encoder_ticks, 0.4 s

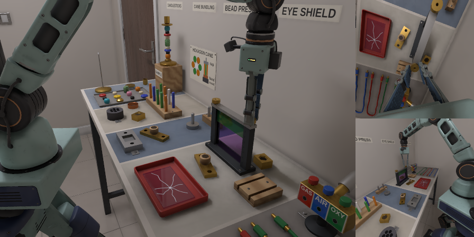R joints -2 33 4 73 -2 74 38, 599 46 178, 0 0 -100, 54 84 0, 26. Torso joints 345. Base. Camera 399 -592 461, 1 91 -41, 100 -2 -1
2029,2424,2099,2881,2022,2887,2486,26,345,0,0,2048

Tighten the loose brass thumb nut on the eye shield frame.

1945,2423,1966,2884,2097,2885,3072,22,345,0,0,2048
